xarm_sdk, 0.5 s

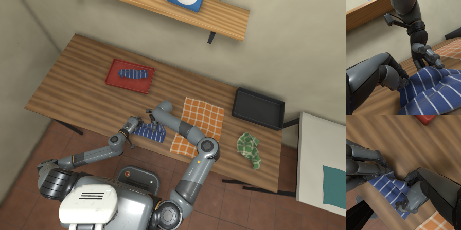R 481 -14 56, -73 -3 -68, 66 25 -71, 48, tips 17 14 123, 26 79 124, 6 79 125, -13 40 67. L 486 72 74, 51 -27 -82, -84 2 -53, 0, tips 16 -36 124, 24 -50 125, 6 -48 125, -14 -43 56. Base. Camera 201 -104 1146, 35 0 -94, 30 -95 11
right.set_servo_cartesian([480.7, -14.2, 55.8, -133.8, -9.4, 101.4])
right.set_gripper_position(429)
right.move_thumb(16.6, 14.1, 123.2)
right.move_index(26.5, 79.0, 124.5)
right.move_middle(5.6, 79.1, 124.7)
right.move_ring(-13.1, 40.3, 66.5)
left.set_servo_cartesian([485.7, 72.3, 73.8, -146.8, -12.4, -99.4])
left.set_gripper_position(0)
left.move_thumb(16.3, -36.2, 124.1)
left.move_index(23.7, -49.6, 124.7)
left.move_middle(5.6, -48.2, 125.1)
left.move_ring(-13.5, -42.6, 56.1)
base.move(0.0, 0.0, 0.0)

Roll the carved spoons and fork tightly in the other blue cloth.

right.set_servo_cartesian([488.9, -32.5, 58.2, -132.9, -10.6, 95.7])
right.set_gripper_position(431)
right.move_thumb(16.8, 14.2, 123.3)
right.move_index(26.7, 79.5, 124.4)
right.move_middle(5.6, 79.3, 124.0)
right.move_ring(-13.3, 39.8, 66.3)
left.move_thumb(17.6, -46.4, 121.1)
left.move_index(23.8, -44.4, 122.9)
left.move_middle(5.6, -44.0, 123.0)
left.move_ring(-13.4, -42.6, 56.0)
base.move(0.2, 0.0, 0.0)
